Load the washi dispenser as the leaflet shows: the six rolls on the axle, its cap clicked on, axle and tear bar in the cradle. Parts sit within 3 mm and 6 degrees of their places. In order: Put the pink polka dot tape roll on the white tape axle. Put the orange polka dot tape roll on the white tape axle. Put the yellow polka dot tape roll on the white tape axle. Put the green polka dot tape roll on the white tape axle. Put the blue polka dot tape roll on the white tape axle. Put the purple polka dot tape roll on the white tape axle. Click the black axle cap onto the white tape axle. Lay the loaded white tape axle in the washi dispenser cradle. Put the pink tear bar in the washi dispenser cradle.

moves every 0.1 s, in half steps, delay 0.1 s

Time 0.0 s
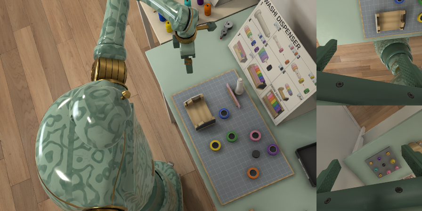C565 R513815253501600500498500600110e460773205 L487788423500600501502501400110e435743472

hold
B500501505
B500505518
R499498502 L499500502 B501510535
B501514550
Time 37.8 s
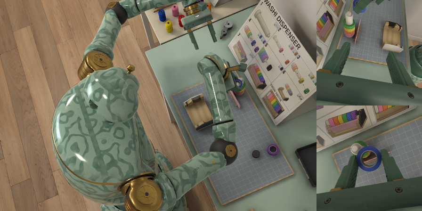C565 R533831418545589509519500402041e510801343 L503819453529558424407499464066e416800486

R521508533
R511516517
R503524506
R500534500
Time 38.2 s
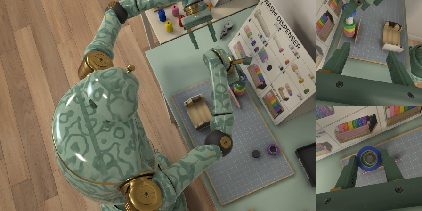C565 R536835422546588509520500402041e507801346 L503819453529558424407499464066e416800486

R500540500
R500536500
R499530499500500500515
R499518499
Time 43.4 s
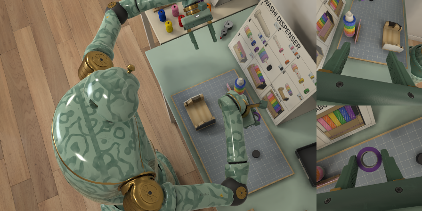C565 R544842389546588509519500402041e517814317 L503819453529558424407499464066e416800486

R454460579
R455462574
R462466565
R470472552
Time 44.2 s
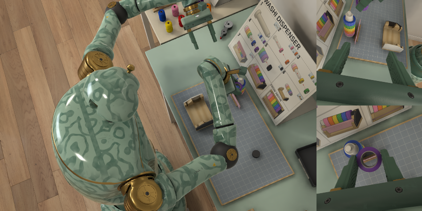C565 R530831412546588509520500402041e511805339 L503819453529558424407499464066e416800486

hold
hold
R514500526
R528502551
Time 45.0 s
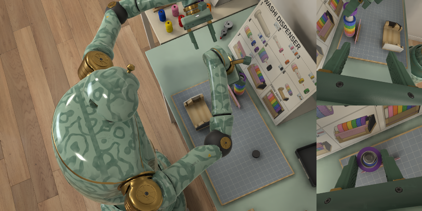C565 R536834422546589509519499402041e507801347 L503819453529558424407499464066e416800486

R499532501
R499534499501498499515
R499522499
R499506499500500500500
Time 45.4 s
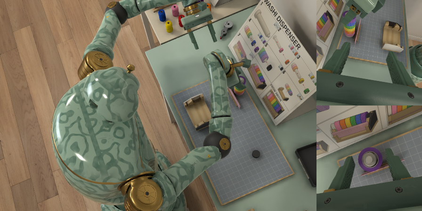C565 R536840422546588510520500402056e506804346 L503819453529558424407499464066e416800486

hold
hold
hold
R499462499
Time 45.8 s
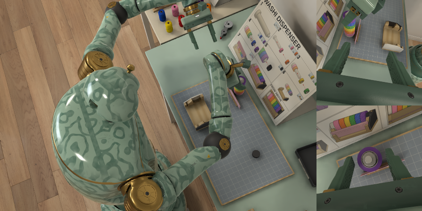C565 R536840422546588509520500402056e506804346 L503819453529558424407499464066e416800486

R502426493
R503416469
R509434438500500500497
R515478413
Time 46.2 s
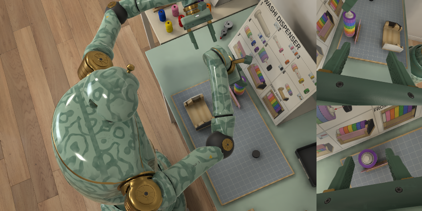C565 R537825416546588510521501402053e511800342 L502819453529558424407499464066e416800486

R517520400
R517544397
R515548396e520548403
R515550396e510548401
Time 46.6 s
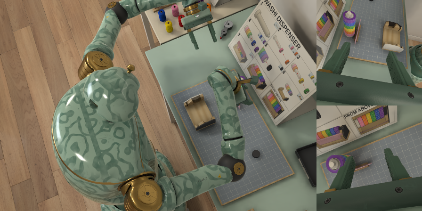C565 R540831395547588510520501402053e517809322 L503819453529558424407499464066e416800486

R515550396499502501497e503544400
R515550396e497540397
R515550396e490536395
R517550397499500501500e482532395
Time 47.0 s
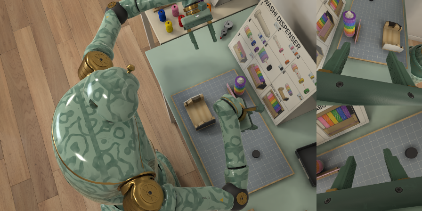C565 R544841374547588510520501402050e517818301 L503819453529558424407499464066e416800486

R515548398e476526398
R512542412499500501500
R509532432499500501497
R506518460
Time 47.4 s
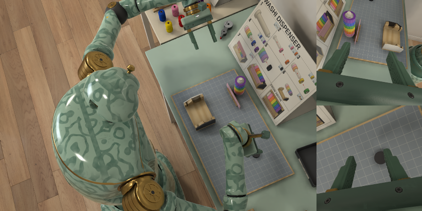C565 R547849356546588510520500402050e512822282 L503819453529558424407499464066e416800486

hold
hold
hold
hold
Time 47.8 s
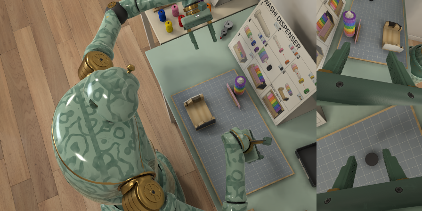C565 R547850354546588510520500402047e511822280 L503819453529558424407499464066e416800486

hold
R497526500
R496550499
R496556499
R499542499
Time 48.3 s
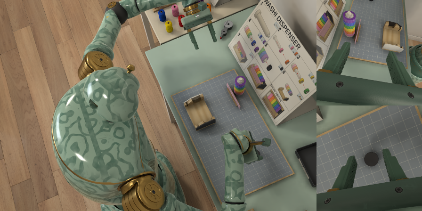C565 R547857354546588509520500402047e509825279 L503819453529558424407499464066e416800486

R497524500
hold
hold
R500500500500500500467
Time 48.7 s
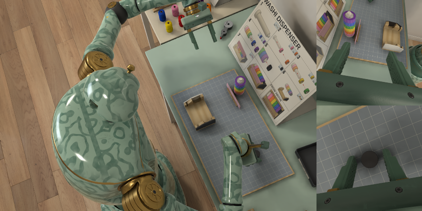C565 R546862354546588509520500402047e508826279 L503819453529558424407499464066e416800486

hold
hold
R499498499
hold
hold
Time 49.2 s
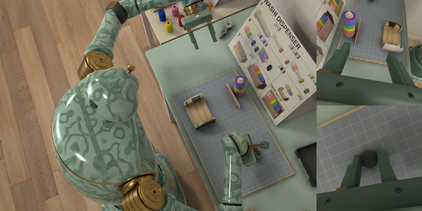C565 R546862354546588509520500402029e508826279 L503819453529558424407499464066e416800486

hold
R494476523
R487454547
R482448570
R478454583
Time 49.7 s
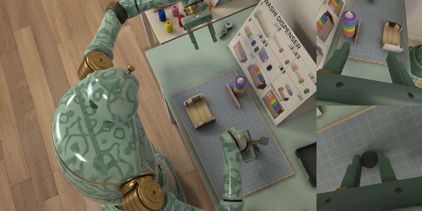C565 R545856360546588509520500402029e511825288 L503819453529558424407499464066e416800486

R476456590
R473458590501500499500e507488599
R473458590e502486599
R475458592
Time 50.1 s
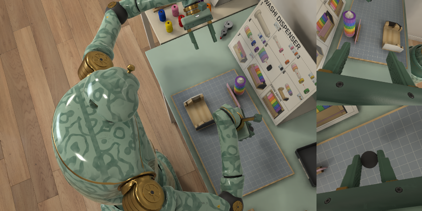C565 R540847379546588509520500402029e513822308 L503819453529558424407499464066e416800486

R475458592
R475460592
R476460587
R476462582
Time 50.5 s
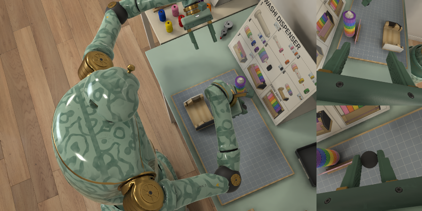C565 R535839399546588509520500402029e512815328 L503819453529558424407499464066e416800486

R479466570
R482474556501500499500
R488482539
R493488524
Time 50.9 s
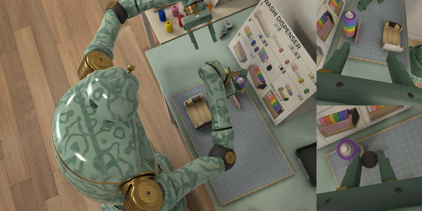C565 R531833413546588509520500402029e509808340 L503819453529558424407499464066e416800486

R497492511
hold
hold
hold
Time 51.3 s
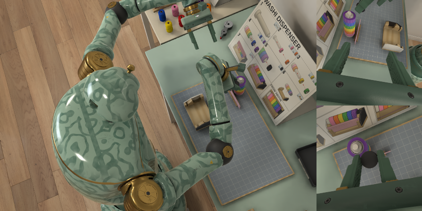C565 R530832415546588509520500402029e508807342 L503819453529558424407499464066e416800486

R515500519
R529500539
R529502539
R521504527
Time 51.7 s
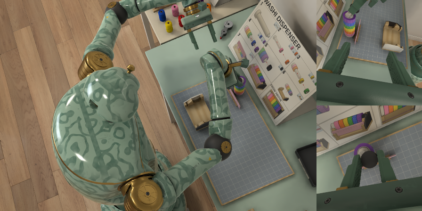C565 R535832421546589509519500402029e506804346 L503819453529558424407499464066e416800486

R511502511
hold
hold
hold
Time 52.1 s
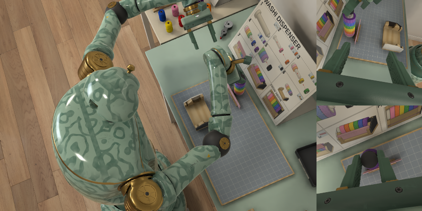C565 R536833422546588510520500402029e506803347 L503819453529558424407499464066e416800486

R500500500
R500504500
R499508499
R499510499
R499510499
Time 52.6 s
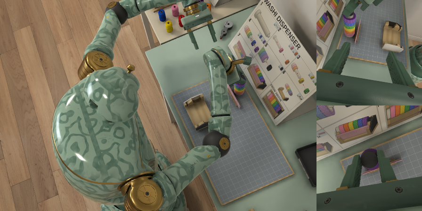C565 R536834422546588510520500402029e506804347 L503819453529558424407499464066e416800486

R499510499
R500510500
R500512500
R499516499
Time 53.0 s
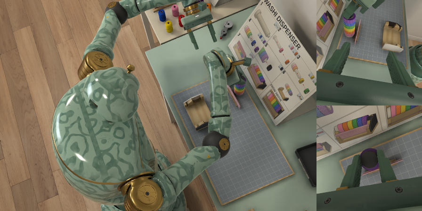C565 R536836422547588510520500402029e506804347 L502819453529558424407499464066e416800486

R500500500500500500500
hold
hold
hold
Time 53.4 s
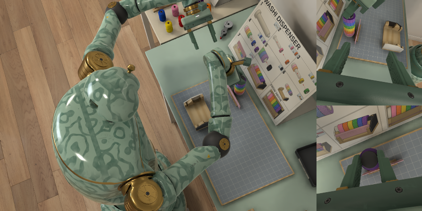C565 R536836422546588510520500402029e506804347 L503819453529558424407499464066e416800486

hold
hold
R499498499499500501500
R499492499
R499486499
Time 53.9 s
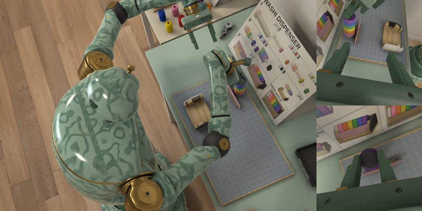C565 R536835422546588509520500402029e506804347 L503819453529558424407499464066e416800486

hold
hold
hold
R500502500
R500504500501500499519
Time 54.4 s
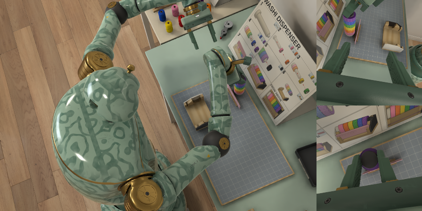C565 R536834422546588509520500402029e506803347 L503819453529558424407499464066e416800486

R499504499
R499500499500500500500
hold
hold
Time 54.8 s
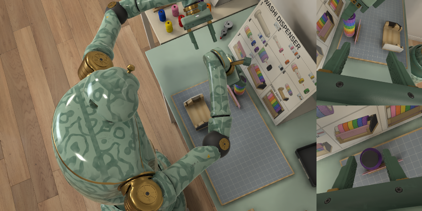C565 R536835422546588509520500402048e506804347 L503819453529558424407499464066e416800486

hold
R500464489 L524520479500496500500
R499430473 L551542458500490500500
R501426443 L567556443500488500500
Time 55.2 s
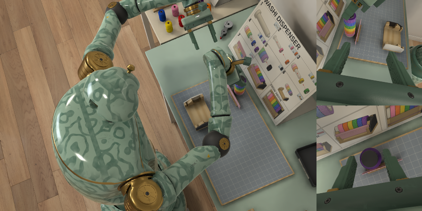C565 R536830421546588510520500402048e507802346 L506822451530558424407499462066e420803485

R501444415500500500503e555480433 L571558439499486499500
R501466395e573458400 L574562439499484499500
R501484384e574444384 L573560440501484499500
R500494380497502503500 L563554447501486499500
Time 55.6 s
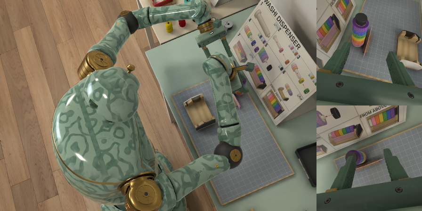C565 R536820404547587511520501402051e520796327 L521834438538557427411499454066e430812478

R499496381 L550542460500488500500
R499494384 L529524478
R499494384497500503504 L510508490
R499494384e507490390 L500500497
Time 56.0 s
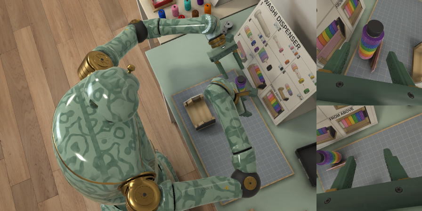C565 R536818379547588511520501402052e526792303 L530842431542557430414499448066e435816474

R499492384e497494388
R500494383e487496387
R500494383e479498384
R499494384e467500384
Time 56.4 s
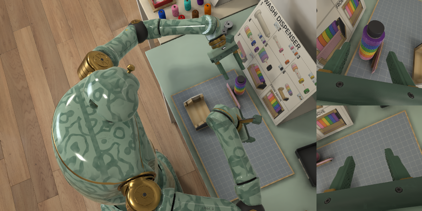C565 R536817355547588510520501402055e524791279 L530842431542557430415499448066e435816474

R499492387499502501503e458500388
R498492401
R500496419
R501498455
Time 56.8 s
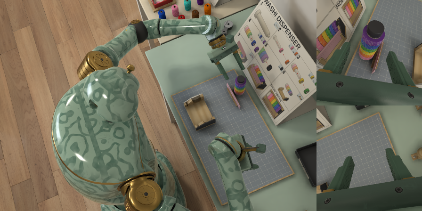C565 R536815334547588510519501402058e515792259 L530842431542557430415499448066e435816474

R500500483
hold
hold
R499498499 L507520482501500499500
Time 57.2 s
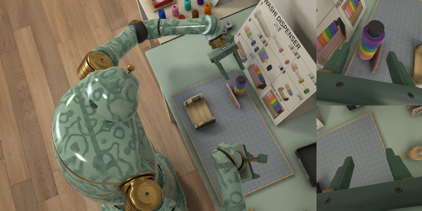C565 R537815330546588510519500402058e514791257 L530842431542557430415499448066e435816474

L516540465
L520544461
L520536463
L517528466
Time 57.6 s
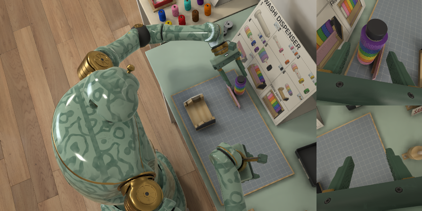C565 R537815330546588509519500402058e514791257 L533849425542558430414500448066e438820469

L516524470
L510514482
hold
hold
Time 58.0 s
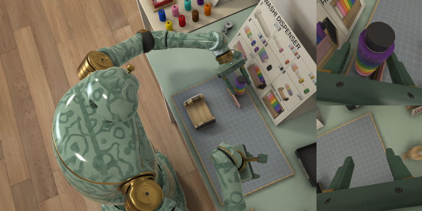C565 R537815330546588509519500402058e514791257 L536853420542558430414500448066e441822466

L499498501500500500461
hold
hold
hold
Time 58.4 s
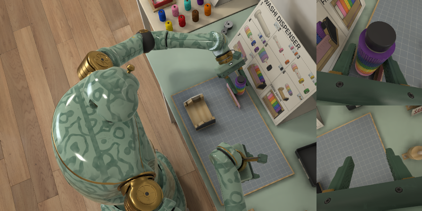C565 R536815330546588509519500402058e514791257 L536853420542558430414500448042e441822466

hold
hold
L496462499501500501500
L490428496506500503500
L475420486521504513500
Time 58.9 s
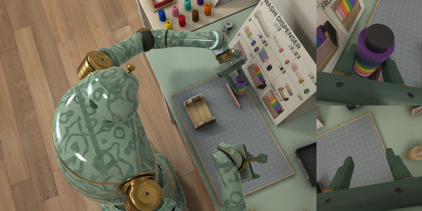C565 R537815330546588509519500402058e514791257 L535846420542559431415500448042e441818468

L456438475536508523500
L445468472548508529500
L440498472553508532500
L437512472555508530500
